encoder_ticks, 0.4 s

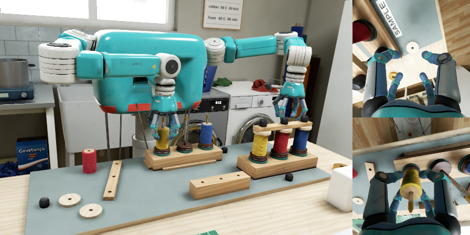R joints 82 32 -74 116 86 -90 63, 334 -53 118, -1 -1 -100, 81 59 -1, 46, tips 0 -30 123, 30 0 123, 0 29 123, -29 0 123. L joints 63 92 -63 116 -82 82 -120, 380 410 155, -1 -1 -100, -94 -35 1, 60, tips 0 37 123, 37 0 123, 0 -36 123, -37 0 123. Torso joints 486. Base. Camera 1123 -358 422, -88 39 -28, 39 92 5
2979,2416,1210,3363,3024,1027,2759,46,0,-30,123,30,0,123,0,29,123,-29,0,123,2770,3094,1328,3373,1112,2986,684,60,0,37,123,37,0,123,0,-36,123,-37,0,123,486,0,0,2048

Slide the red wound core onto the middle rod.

3028,2458,1275,3384,3111,983,2756,50,0,-32,123,32,0,123,0,32,123,-32,0,123,2770,3094,1328,3374,1112,2987,685,60,0,36,124,36,0,123,0,-37,123,-37,0,123,486,0,0,2048
